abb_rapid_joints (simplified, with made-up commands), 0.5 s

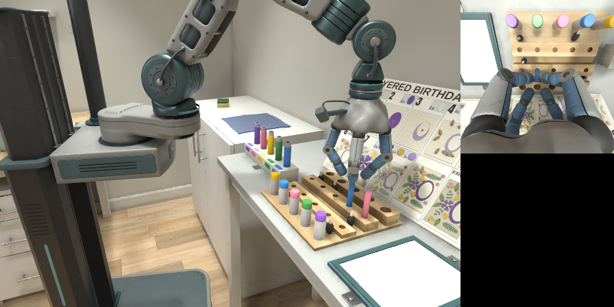R joints 31 -7 29 97 0 54 -83, 578 -254 117, 0 0 -100, 52 86 0, 26, tips 0 -22 157, 23 0 157, 0 22 157, -22 0 157. Torso joints 593. Base. Camera 255 -813 406, 9 92 -38, 99 -11 -3
MoveAbsJ [30.9,-6.7,28.8,97.0,0.0,54.1,-83.0], v10, fine, tool0;
g_MoveTo 25.7;
Set_thumb [0.0,-22.4,157.4];
Set_index [22.7,0.0,157.4];
Set_middle [0.0,22.3,157.2];
Set_ring [-22.2,0.0,157.1];
Set_torso [592.9];
Set_base [0.0,0.0,0.0];

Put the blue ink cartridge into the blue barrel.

MoveAbsJ [31.0,-6.8,31.6,98.4,0.0,49.9,-83.1], v60, fine, tool0;
g_MoveTo 8.4;
Set_thumb [0.0,-12.7,157.4];
Set_index [13.3,0.0,157.4];
Set_middle [0.0,13.7,157.3];
Set_ring [-14.8,0.0,157.2];
Set_base [0.1,0.0,0.0];
